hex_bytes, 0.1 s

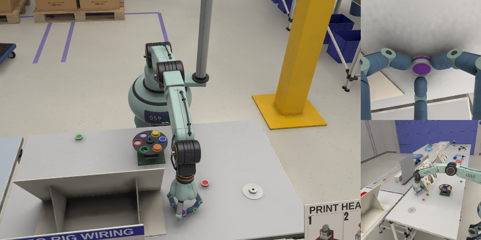R 28 981 749, -4 99 -17, 73 -9 -68, 29, tips 0 -22 133, 20 11 132, -20 11 133. Base. Camera 990, 1 61 79, 100 -2 0

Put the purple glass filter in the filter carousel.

8097FF80D800800800D7980081B8007EE7F7800800800800800800800
